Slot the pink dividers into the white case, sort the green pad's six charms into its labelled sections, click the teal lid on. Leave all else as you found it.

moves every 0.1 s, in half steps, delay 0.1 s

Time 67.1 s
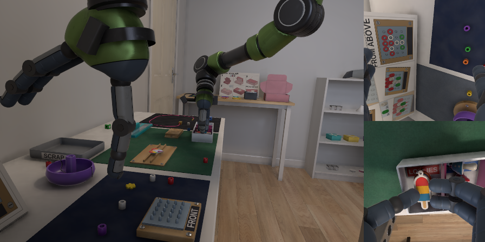C510 R523549470501600501513499599010t500486630i512514631m488514631e579457431 L470516325451587511585550481126t500575645i512426647m488426647e568457315

Rt500498500i500502500m500502500
Rt500497500i500503500m500503500
Rt500494500i500505500m500505500
Rt500496500
hold
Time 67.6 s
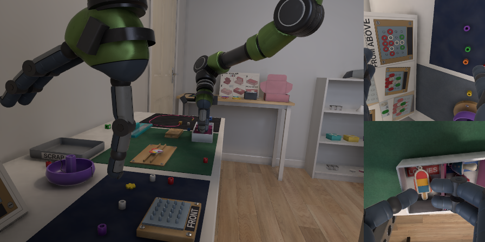C510 R523549470501600501513499599018t500482630i512517631m488517631e579457431 L470516325451587511585550481126t500575645i512426647m488426647e568457315

hold
R502496499
R502490499
R492484486
R474482463
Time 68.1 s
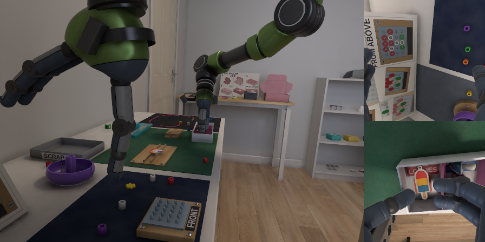C510 R523548470501600501513499599021t500481630i512519631m488519631e579457430 L470516325451587511585550481126t500575645i512426647m488426647e568457315

R452484436
R435490416498502501500
R426496406499504502500
R422498400
R422498400499504502500
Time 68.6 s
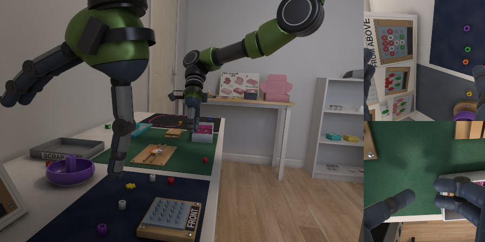C510 R509546454501600501514499599021t500481630i512519631m488519631e579457428 L470516325451587511585550481126t500575645i512426647m488426647e568457315

R422498400
R422498398499504502500
R422500398
R425498404499504502500
R432498412
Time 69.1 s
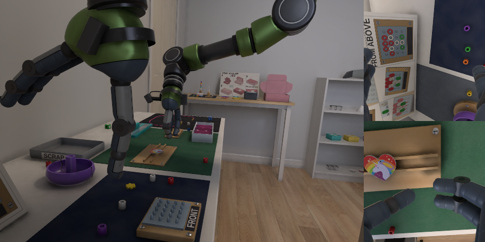C510 R493546434500600501516499599021t500481630i512519631m488519631e571456428 L470516325451587511585550481126t500575645i512426647m488426647e568457315

R449498433
R469498461
R489500482
hold
hold
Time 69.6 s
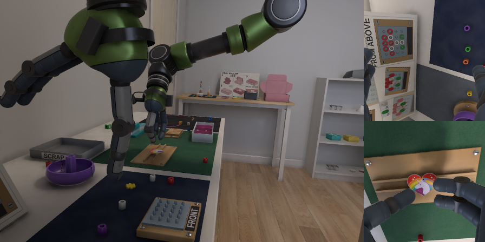C510 R485546425500600501517499598021t500481630i512519631m488519631e566455427 L470516324451587511585550481126t500575645i512426647m488426647e568457315

hold
R502504499t500496499i500503499m500503499
R501512498500498500500t500488499i500512499m500512499
R501518496t500488500i500512500m500512500
R501520496498496501500m500509500
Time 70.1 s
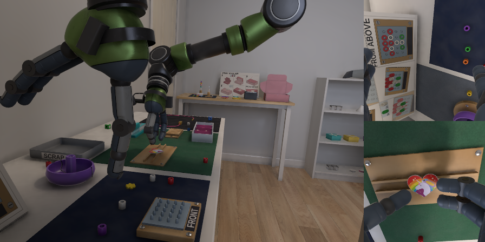C510 R485548425500600500516500599039t500471629i512527630m488527631e565455427 L470516324451587511585550481126t500575645i512426647m488426647e568457315

R501526496
R499528498t500499500
R500522500500498500500
hold
R502502499
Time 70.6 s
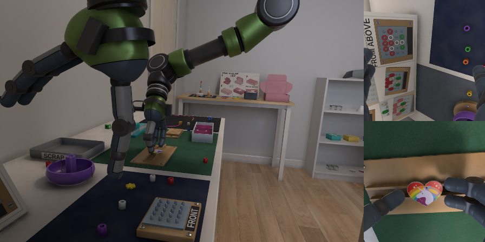C510 R485553424500600500515500599046t500468630i512531631m488531631e562454428 L470516325451587511585550481126t500575645i512426647m488426647e568457315

hold
hold
Rt500505500i500495500m500495500
hold
Rt500505500i500495500m500495500
Rt500505500i500495500m500495500
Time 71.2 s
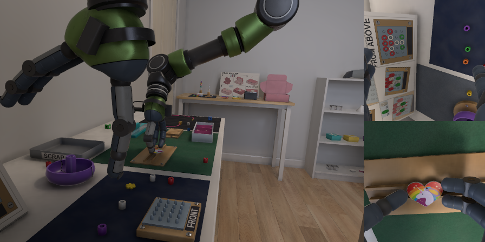C510 R485553424500600500515500599037t500473630i512526631m488527631e562454428 L470516325451587511585550481126t500575645i512426647m488426647e568457315

Rt500505500i500495500m500495500
Rt500505500i500495500m500495500
Rt500505500i500495500m500495500
Rt500505500i500495500m500495500
Rt500505500i500495500m500495500
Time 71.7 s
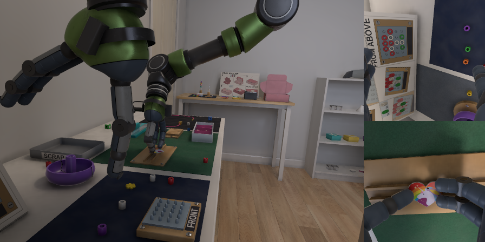C510 R485553424500600500515500599022t500480630i512519631m488519631e562454428 L470516325451587511585550481126t500575645i512426647m488426647e568457315

Rt500505500i500495500m500495500
Rt500505500i500495500m500495500
Rt500505500i500495500m500495500
Rt500505500i500495500m500495500
Rt500505500i500495500m500495500
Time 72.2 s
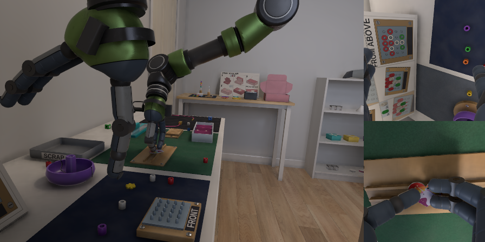C510 R485553424500600500515500599007t500488630i512512631m488512631e562454428 L470516325451587511585550481126t500575645i512426647m488426647e568457315

Rt500505500i500495500m500495500
Rt500505500i500495500m500495500
R502496499i500495500m500495500
R502488499t500502498i500498499m500498499
R502480499t500504497i500497498m500497498
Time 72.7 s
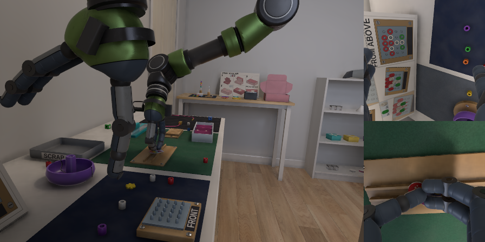C510 R485552424500600500515500599000t500494629i512505631m488506631e562454428 L470516325451587511585550481126t500575645i512426647m488426647e568457315

R502470499t500504498
R502472501i500498499m500498499
R502480501t500501500i500499500m500499500
hold
R502496499
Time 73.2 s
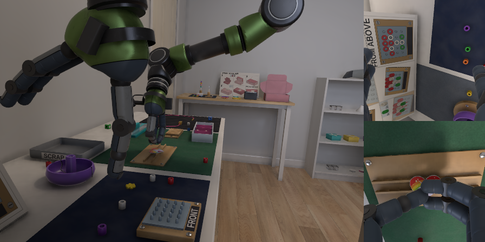C510 R485548424500600500515500599000t500496629i512505630m488505630e565455427 L470516324451587511585550481126t500575645i512426647m488426647e568457315

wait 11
Rm500499500
Rt500495501i500505501m500505501
Rt500483502i500515501m500515501
Rt500477500i500523500m500523500
Rt500478500i500520500m500520500
